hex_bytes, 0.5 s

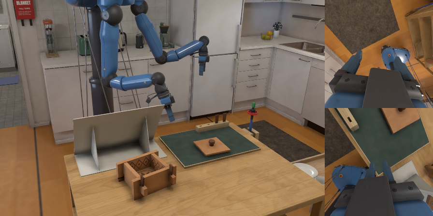R 54 687 1469, 33 93 -18, 3 -20 -98, 24. L 295 623 2138, 0 100 0, -26 0 -96, 94. Base. Camera 809, 0 39 92, 100 -1 0

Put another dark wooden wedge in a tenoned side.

800800800800800800BE2800800800800800800000C8DAF05E4
